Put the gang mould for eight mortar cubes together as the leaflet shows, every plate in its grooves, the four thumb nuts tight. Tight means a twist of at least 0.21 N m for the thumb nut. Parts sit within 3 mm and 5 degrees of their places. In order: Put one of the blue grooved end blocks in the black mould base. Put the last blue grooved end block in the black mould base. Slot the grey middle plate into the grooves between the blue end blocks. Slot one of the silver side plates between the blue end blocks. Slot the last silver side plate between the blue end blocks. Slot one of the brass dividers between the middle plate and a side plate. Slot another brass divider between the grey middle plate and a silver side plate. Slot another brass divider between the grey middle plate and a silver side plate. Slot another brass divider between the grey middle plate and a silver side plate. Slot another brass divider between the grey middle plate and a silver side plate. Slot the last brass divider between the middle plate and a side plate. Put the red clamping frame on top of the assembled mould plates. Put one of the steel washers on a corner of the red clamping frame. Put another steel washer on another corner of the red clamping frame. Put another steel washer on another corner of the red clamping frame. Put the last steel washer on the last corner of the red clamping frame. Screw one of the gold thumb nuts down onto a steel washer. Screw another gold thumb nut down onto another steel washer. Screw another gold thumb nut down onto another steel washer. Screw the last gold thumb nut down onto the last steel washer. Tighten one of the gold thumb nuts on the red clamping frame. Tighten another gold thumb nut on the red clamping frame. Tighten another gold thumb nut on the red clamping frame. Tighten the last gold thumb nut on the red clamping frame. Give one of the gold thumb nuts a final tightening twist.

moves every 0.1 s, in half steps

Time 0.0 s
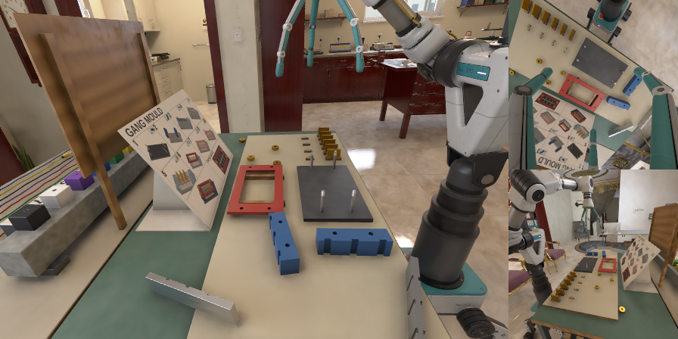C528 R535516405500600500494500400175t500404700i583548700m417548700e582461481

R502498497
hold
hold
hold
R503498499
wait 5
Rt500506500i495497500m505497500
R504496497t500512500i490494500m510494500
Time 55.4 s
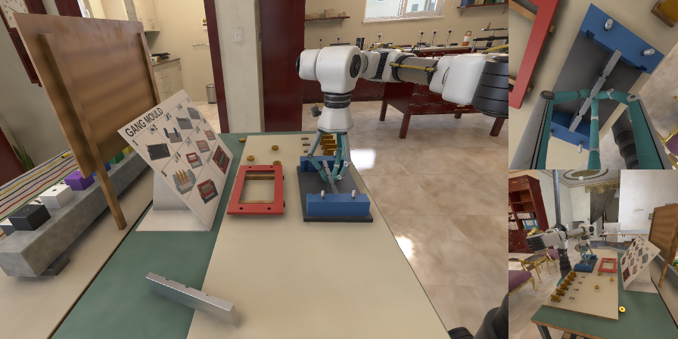C528 R548588400502600501600498491003t500490697i503505696m496506696e602524467

hold
hold
R501494498
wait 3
R504494497
hold
R504498497
R504496497t500529487i470479481m532478480
Rt500510496i491491495m510491494
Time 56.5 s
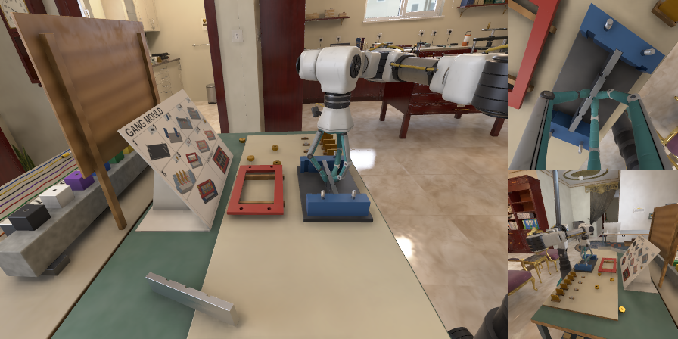C528 R548588400501600501600499491003t500490697i503505696m496506696e602524467

Rt500493502i511503503m490502503
Rt500490502i515505503m486505503
R501496498t500490502i513504503
Ri508503502m492503502
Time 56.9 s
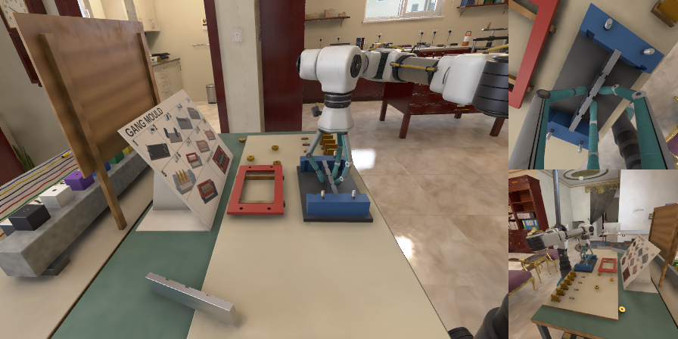C528 R548588400501600501600499491028t500479699i517510699m483510699e602524467

Rt500499501i502501501m498501501
Rt500501500
hold
Rt500501500
R503490499t500499500
R503470499500502500500
R497452494500506500500
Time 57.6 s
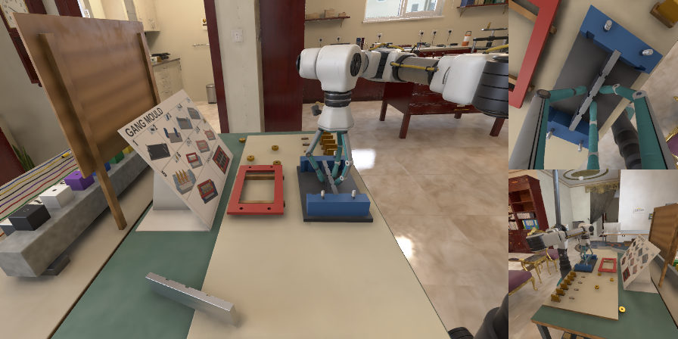C528 R548586400501600501600499490030t500478700i518510700m482511700e602524467

R486442481500516500500
R469448462501526498500
R445458439501540498500
R426472420501552498500
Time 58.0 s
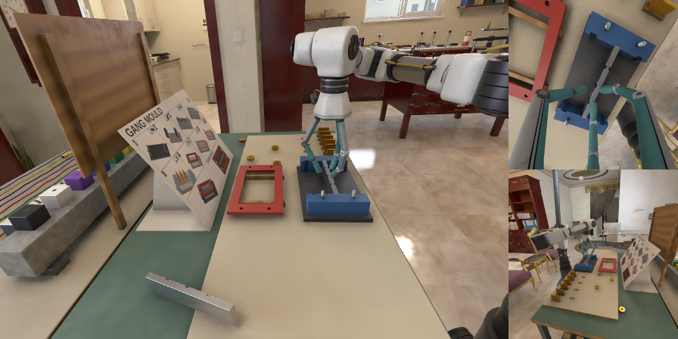C528 R543578395502600501597498477030t500478700i518510700m482511700e592523465

R412482407502560497500
R409490401502564497500e375486432
R405494399502566497500
R405496399501566498500
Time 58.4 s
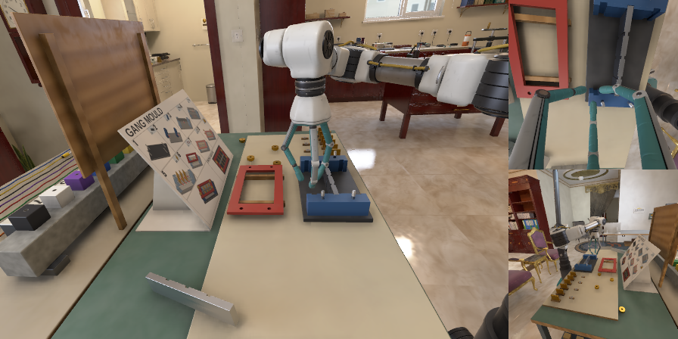C528 R527576380505600500583496444030t500478700i518510700m482511700e570520453

R405496399503566499500
R405498399503566499500
R405498399503566499500
R405498399503564499500
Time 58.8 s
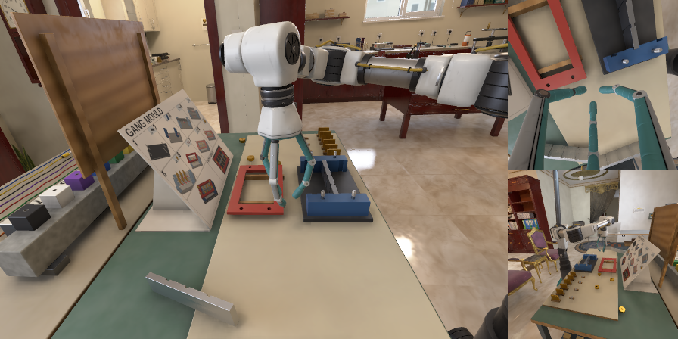C528 R511576363507600500556496417030t500478700i518510700m482511700e552519437

R405498399504564497500
R405496399505564498500
R405496399505566498500
R407496400504566500500e445486382
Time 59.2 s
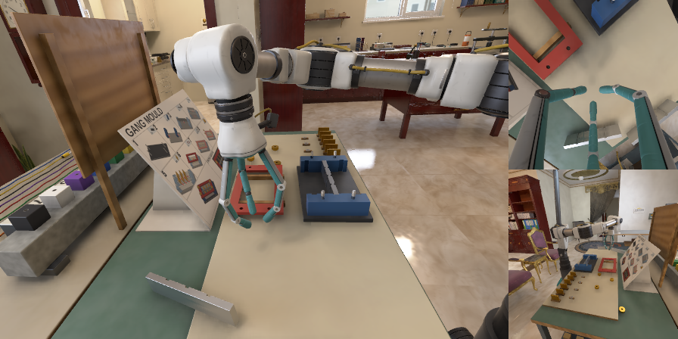C528 R494576346510600500521498402030t500478700i518510700m482511700e538518418

R407498400504566500500
R406500402505564498500
R408506403505562498500
R414512408505558498500
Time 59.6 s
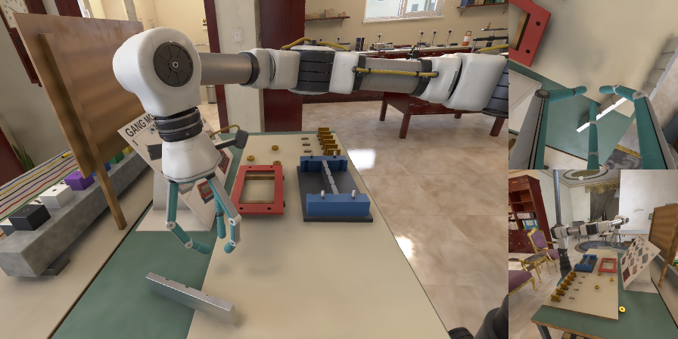C528 R478576330512599499483501401030t500478700i518510700m482511700e530515395

R427520422504552500500
R445528439504542500500
R466536463503528502500
R483534481503516504500
